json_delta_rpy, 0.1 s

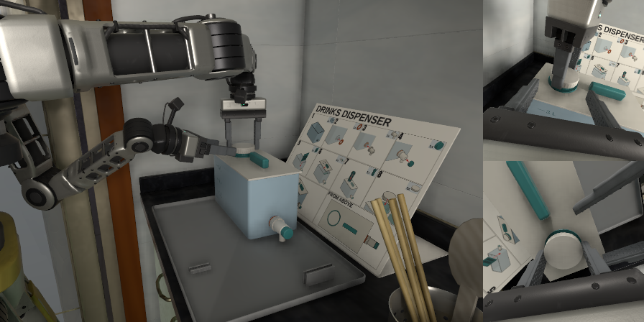R 553 -10 1003, 0 0 -100, -89 46 0, 61. L 493 -3 1005, 96 -11 -26, -11 -99 0, 82. Base. Camera 59 -656 1205, 58 76 -29, 80 -60 -1

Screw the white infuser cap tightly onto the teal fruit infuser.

{"right": {"grip": 0.65}, "left": {"position": {"x": -0.2, "y": -0.1, "z": -0.6}, "grip": 0.72}}
